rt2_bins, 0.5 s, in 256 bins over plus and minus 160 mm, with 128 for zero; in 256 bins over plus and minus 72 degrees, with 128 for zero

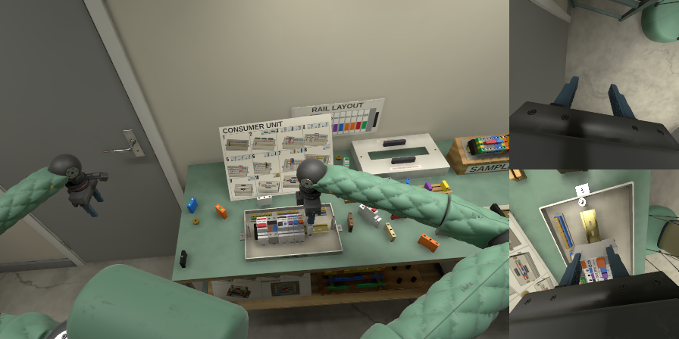R 611 -174 109, 0 0 -100, -97 -22 0, 44. L 543 587 132, 0 0 -100, -98 -22 0, 56. Camera 9 -181 992, 65 19 -73, 18 -98 -10

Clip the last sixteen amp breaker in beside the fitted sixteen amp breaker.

0 127 134 112 128 128 127 176 128 128 128 128 128 128 125
